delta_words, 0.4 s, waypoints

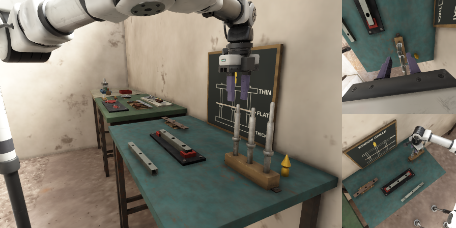R 199 96 612, 1 100 0, 91 -1 42, 40. Base. Camera 323, -1 23 97, 100 2 0

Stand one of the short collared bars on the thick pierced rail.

R right 1 down 63 near 2 tipaway 0 B500500500
